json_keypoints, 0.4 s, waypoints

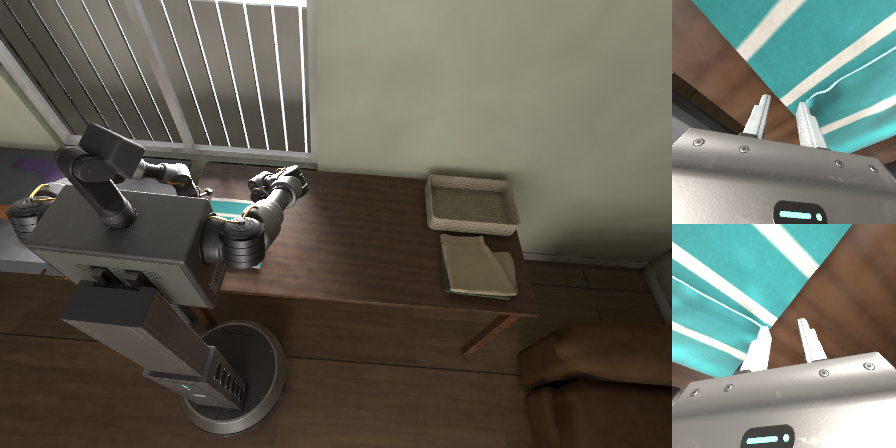R 512 -159 56, 0 -1 -100, 78 -62 1, 37. L 506 154 56, 0 0 -100, -78 -63 0, 35. Base. Camera -369 -508 1408, 57 3 -82, 10 -99 4
{"right": {"points": [512.0, -158.3, 175.6, 490.4, -141.4, 55.4, 534.6, -176.7, 55.8]}, "left": {"points": [505.6, 153.6, 175.9, 484.3, 136.4, 55.8, 527.1, 171.3, 55.9]}, "base": [0.0, 0.0, 0.000]}

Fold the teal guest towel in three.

{"right": {"points": [531.7, -157.9, 208.0, 509.7, -138.4, 87.7, 556.8, -178.0, 88.4]}, "left": {"points": [530.4, 152.3, 208.2, 509.2, 133.0, 87.7, 556.1, 172.7, 88.7]}}
